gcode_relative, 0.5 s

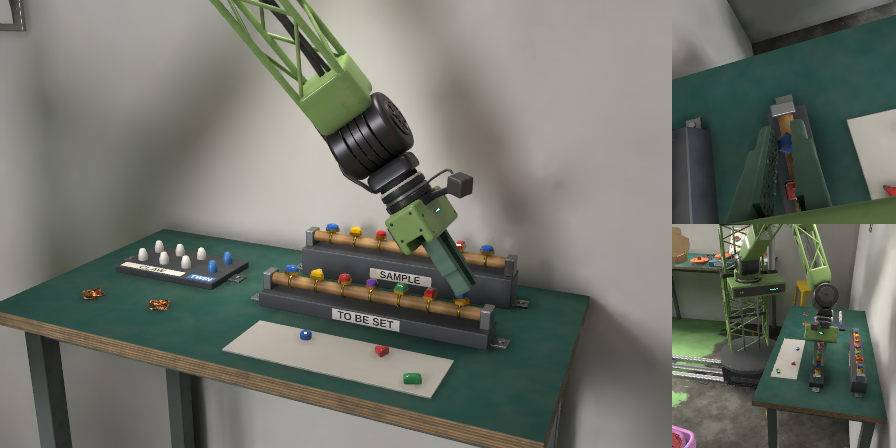R 1067 22 67, 52 -30 -80, -50 -87 0, 15. Camera 816 -831 432, 8 95 -30, 100 -9 0

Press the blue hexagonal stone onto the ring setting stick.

G91 G1 X0.1 Y-1.0 Z-12.5 A0.0 B0.0 C0.3 S0.0
